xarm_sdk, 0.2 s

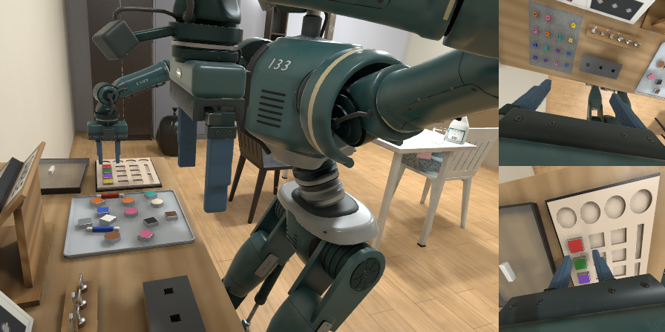R 411 -478 46, 0 1 -100, -100 -4 0, 39. L 333 316 310, 0 0 -100, 0 -100 0, 110. Base. Camera 428 661 455, -38 -86 -34, -92 37 9
right.set_servo_cartesian([410.5, -477.8, 46.4, 179.9, 0.4, -87.8])
right.set_gripper_position(299)
left.set_servo_cartesian([332.9, 316.2, 309.6, -180.0, 0.0, 0.1])
left.set_gripper_position(850)
base.move(0.0, 0.0, 0.0)

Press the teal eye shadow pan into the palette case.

right.set_servo_cartesian([389.9, -434.7, 52.4, 180.0, 0.5, -84.4])
left.set_servo_cartesian([332.8, 316.4, 309.2, -180.0, 0.0, 0.1])
base.move(-0.1, 0.0, 0.0)
